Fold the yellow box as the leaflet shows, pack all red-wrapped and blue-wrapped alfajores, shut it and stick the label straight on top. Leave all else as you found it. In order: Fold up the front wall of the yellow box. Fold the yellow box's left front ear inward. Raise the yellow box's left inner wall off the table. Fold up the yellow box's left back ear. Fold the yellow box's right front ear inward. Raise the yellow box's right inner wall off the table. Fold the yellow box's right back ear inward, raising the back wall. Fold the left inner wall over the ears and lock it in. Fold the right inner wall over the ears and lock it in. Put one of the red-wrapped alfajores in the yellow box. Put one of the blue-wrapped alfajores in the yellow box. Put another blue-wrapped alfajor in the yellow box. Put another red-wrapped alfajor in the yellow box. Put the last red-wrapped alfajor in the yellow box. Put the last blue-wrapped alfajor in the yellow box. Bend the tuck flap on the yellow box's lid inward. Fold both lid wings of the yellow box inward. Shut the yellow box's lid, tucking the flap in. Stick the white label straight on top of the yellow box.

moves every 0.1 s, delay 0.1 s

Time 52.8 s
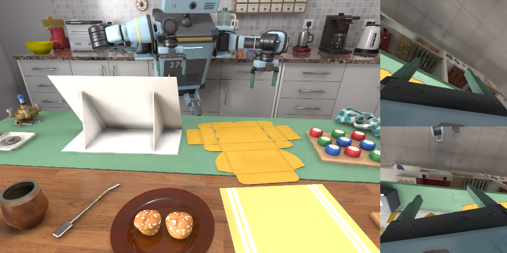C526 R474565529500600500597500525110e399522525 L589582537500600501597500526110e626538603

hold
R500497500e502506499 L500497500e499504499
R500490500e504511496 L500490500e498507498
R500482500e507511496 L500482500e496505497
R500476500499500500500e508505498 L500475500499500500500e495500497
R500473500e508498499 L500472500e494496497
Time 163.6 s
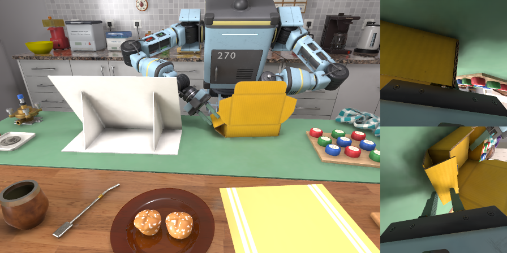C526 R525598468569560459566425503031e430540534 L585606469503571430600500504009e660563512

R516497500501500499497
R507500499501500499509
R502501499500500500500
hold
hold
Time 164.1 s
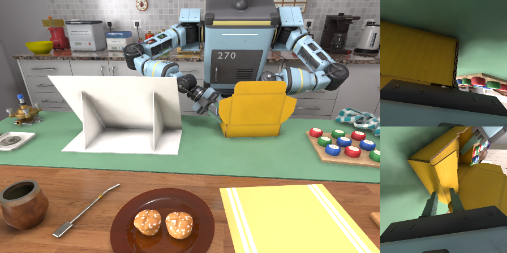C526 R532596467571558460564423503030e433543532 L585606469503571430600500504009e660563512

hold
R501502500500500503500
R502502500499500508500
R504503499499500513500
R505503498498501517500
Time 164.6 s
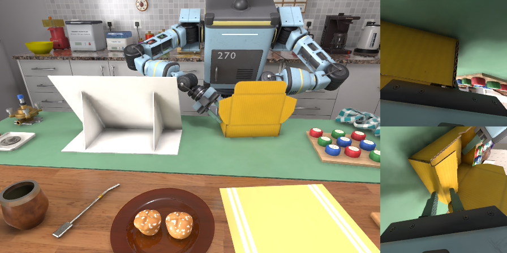C526 R532596467568561459568427503030e433543531 L585606469503571430600500504009e660563512

R505503498497501519500
R505503497497501519500e517496480
R505503497497501519500e520494478
R505503497496501519500e522496478
R505504497496501518500e523499480
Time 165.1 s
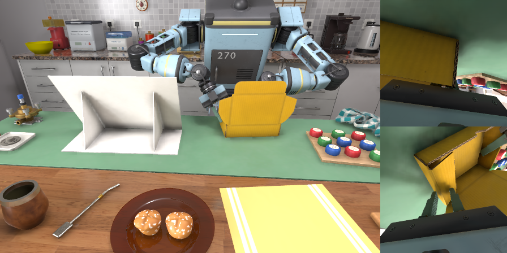C526 R533597467542579455589455504030e441542522 L585606469503571430600499504009e660563512

R505505497495501518500e525498480
R505506497495501518500e527497480
R505507498495501518500e528499481
R502511497494500515500e523503487
R500516497494500511500e516507493
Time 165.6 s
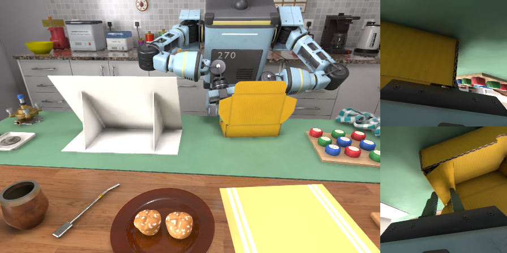C526 R534598467511584447599489504030e454540511 L585606469503571430600499504009e660563512

R500520498495500505500e509511498
R499520499497500501500e503511502
R500514499
hold
hold
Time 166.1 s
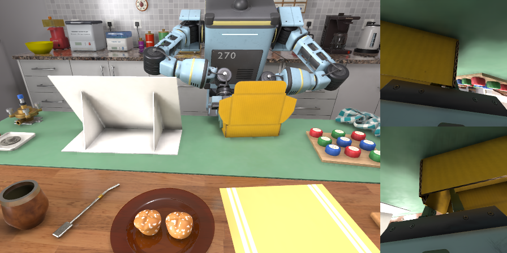C526 R534605466503580441600500504030e458544510 L585606469503571430600500504009e660563512

hold
R497501498498500501500
R495500498495500502500
R493499497494500502500 L503509499
R492498497494500503500 L504509499
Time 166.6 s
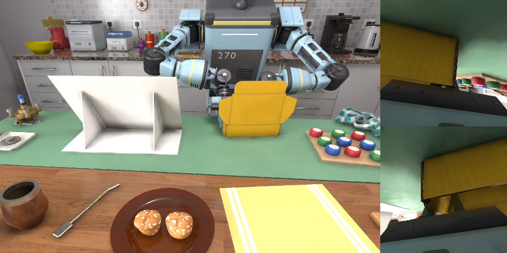C526 R533605466503578437600501505030e458545510 L585606469503571430600500504009e660563512

R490498496494500504500 L506510499
R488498496494501504500 L507510499
R485499495494502503500
R481499493495502503500
R476500492
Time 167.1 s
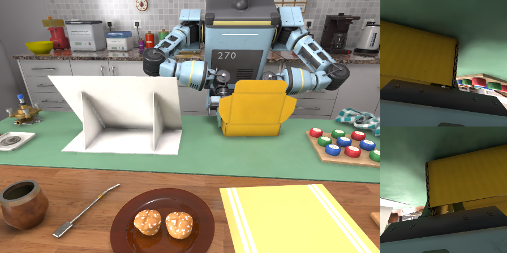C526 R532604467502573431600504507031e457546511 L585606469501571429600501503009e661563513

R473500492
R475504491
R480508491e492500505
R482511491495503503500e495502504 L512511500
R484513492 L511511500
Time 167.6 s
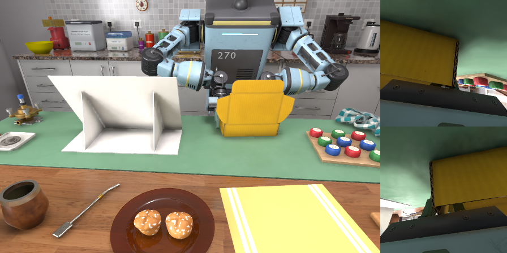C526 R530605467502573432600504507032e455545512 L584606469501570429600500502009e660563512

R485517492
R486519492
R486519492
hold
hold
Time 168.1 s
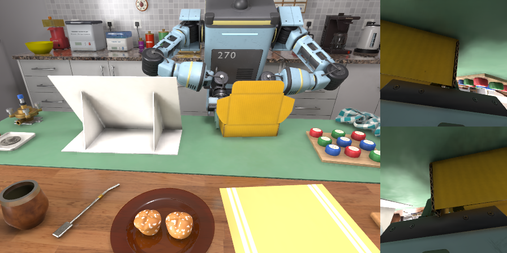C526 R530606467501573432600505506030e456546512 L584606469501571430600500502009e660563512

hold
hold
hold
hold
hold
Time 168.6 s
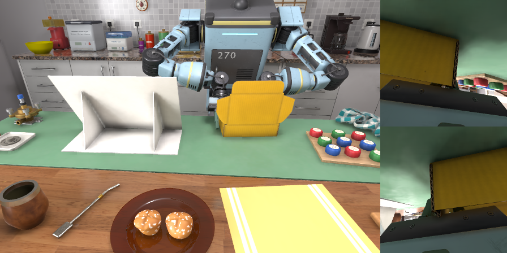C526 R529606467500573432600505505030e456546512 L584606469502571430600500502009e660563512

hold
hold
hold
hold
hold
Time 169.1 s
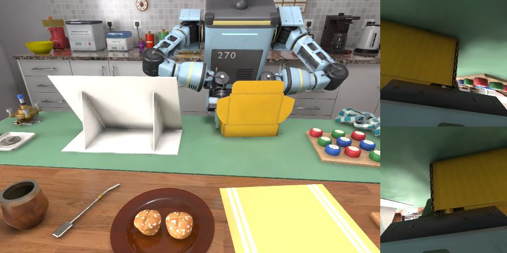C526 R529606467499573432600506505030e456546512 L584606469502571430600500502009e660563512

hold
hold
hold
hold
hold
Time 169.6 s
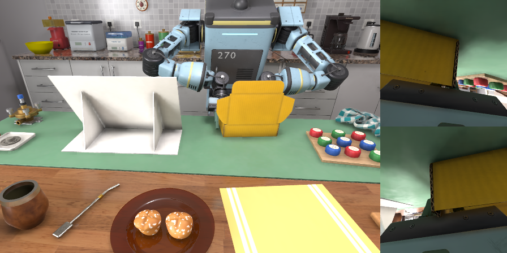C526 R529606467499573432600506504030e457546512 L584606469502571430600500503009e660563512

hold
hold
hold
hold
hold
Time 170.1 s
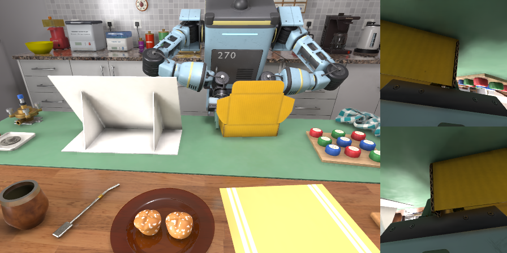C526 R529606467499573432600506504030e457546512 L584606469502571430600500503009e660563512

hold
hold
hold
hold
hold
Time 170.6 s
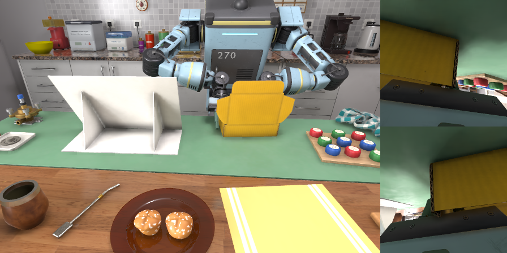C526 R529606467499573432600506504030e457546512 L584606469502571430600500503009e660563512

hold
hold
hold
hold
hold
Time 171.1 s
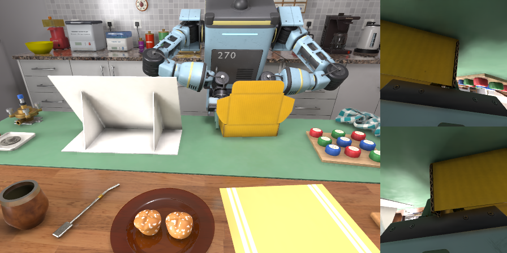C526 R529606467499573432600506504030e457546512 L584606469502571430600500503009e660563512

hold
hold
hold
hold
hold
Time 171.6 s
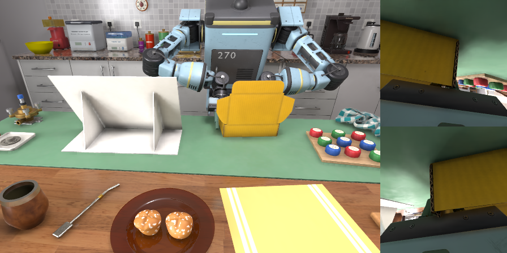C526 R529607467499573432600506504030e457546512 L584606469502571430600500503009e660563512

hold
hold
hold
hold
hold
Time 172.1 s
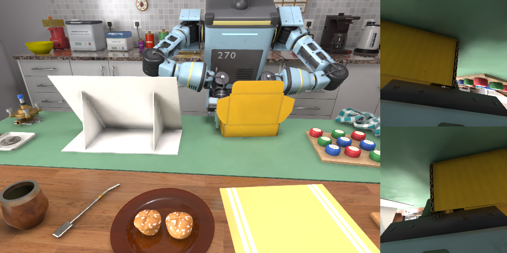C526 R529607467499573432600506504030e457546512 L584606469502571430600500503009e660563512

R492516494 L509510500
R496515495495500501500 L507510500
R500514496495500500500 L505510500
R503513498495500500500 L503510500
R503512498
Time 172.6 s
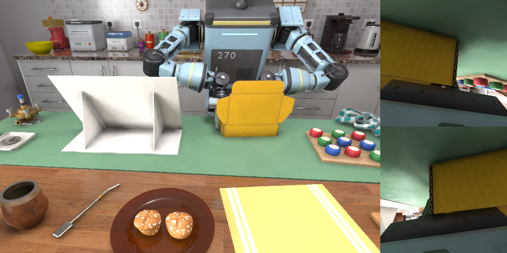C526 R529607467498573432600506503030e457547512 L584606469502571430600500503009e660563512

hold
hold
R500506498
R498501498496501501500
R493500498e496499501 L505510500
